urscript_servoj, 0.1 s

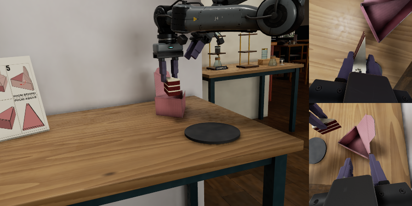R joints 60 -8 -63 30 -59 -3 28, 578 146 220, 2 64 -77, 99 -14 -9, 39. L joints 9 1 17 91 -12 -100 -20, 470 350 161, 0 0 -100, -26 -97 0, 31. Torso joints 626. Base. Camera -267 912 306, 81 -54 -24, -57 -82 -6
servoj([1.0497, -0.1344, -1.0926, 0.5165, -1.0214, -0.0531, 0.4832]) # right
rq_move(149) # right
servoj([0.1548, 0.0131, 0.2966, 1.5893, -0.2091, -1.7441, -0.3500]) # left
rq_move(170) # left
set_torso([0.626])
set_base([0.000, 0.000, 0.0000])

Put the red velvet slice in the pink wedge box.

servoj([1.0502, -0.1348, -1.0927, 0.5151, -1.0219, -0.0522, 0.4828]) # right
servoj([0.1921, 0.0104, 0.2723, 1.5465, -0.2685, -1.7390, -0.4313]) # left
rq_move(177) # left
set_base([0.000, 0.000, -0.0001])
